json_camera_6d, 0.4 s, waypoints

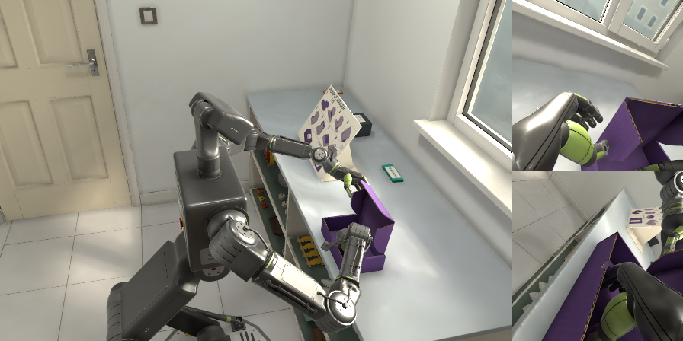R 319 292 1575, 22 76 60, -21 -57 80, 73, tips 13 3 124, 19 91 125, 4 91 125, -13 92 121, -27 94 108. L 383 101 1650, 18 89 -42, -98 10 -19, 30, tips 15 -26 123, 21 -71 125, 4 -70 125, -13 -69 122, -27 -71 109. Base. Camera 1905, 1 -83 -56
{"right": {"position": [0.319, 0.292, 1.575], "rotation": [-0.952, 0.303, -0.034, -0.209, -0.568, 0.796], "gripper": 0.073, "thumb": [0.013, 0.003, 0.124], "index": [0.019, 0.091, 0.125], "middle": [0.004, 0.091, 0.125], "ring": [-0.013, 0.092, 0.121], "little": [-0.027, 0.094, 0.108]}, "left": {"position": [0.383, 0.101, 1.650], "rotation": [0.129, -0.441, -0.888, -0.976, 0.102, -0.193], "gripper": 0.030, "thumb": [0.015, -0.026, 0.123], "index": [0.021, -0.071, 0.125], "middle": [0.004, -0.070, 0.125], "ring": [-0.013, -0.069, 0.122], "little": [-0.027, -0.071, 0.109]}, "base": [0.000, 0.000, 0.000]}

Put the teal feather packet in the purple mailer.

{"right": {"position": [0.317, 0.302, 1.579], "rotation": [-0.955, 0.294, -0.042, -0.205, -0.552, 0.809], "gripper": 0.072, "thumb": [0.015, 0.003, 0.124], "index": [0.021, 0.091, 0.126], "middle": [0.004, 0.091, 0.125], "ring": [-0.013, 0.093, 0.121], "little": [-0.027, 0.094, 0.107]}, "left": {"position": [0.374, 0.079, 1.683], "rotation": [0.127, -0.442, -0.888, -0.976, 0.104, -0.191], "gripper": 0.032, "thumb": [0.015, -0.024, 0.123], "index": [0.021, -0.070, 0.125], "middle": [0.004, -0.070, 0.125], "ring": [-0.013, -0.070, 0.122], "little": [-0.028, -0.073, 0.109]}, "base": [0.000, 0.000, -0.001]}
